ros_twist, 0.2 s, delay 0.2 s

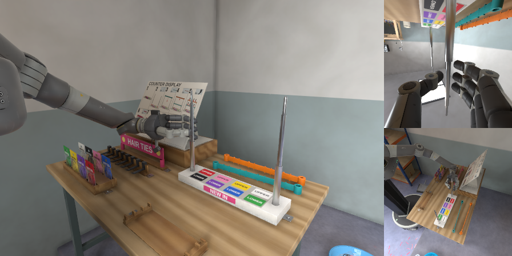R 664 -138 175, -13 -99 -1, 99 -13 1, 20, tips 0 -23 176, 30 21 178, 0 21 178, -30 21 178. Base. Camera -41 -343 375, 93 26 -25, 26 -96 -1

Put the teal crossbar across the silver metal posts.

twist: {linear: {x: -0.050, y: 0.125, z: 0.003}, angular: {x: 0.29, y: -0.09, z: -0.03}}
gripper: {position: 0.020}
thumb: {thumb_x: 0.000, thumb_y: 0.000, thumb_z: 0.000}
index: {index_x: 0.000, index_y: 0.000, index_z: 0.000}
middle: {middle_x: 0.000, middle_y: 0.000, middle_z: 0.000}
ring: {ring_x: 0.000, ring_y: 0.000, ring_z: 0.000}
cmd_vel: {linear: {x: 0.000, y: 0.000}, angular: {z: 0.00}}
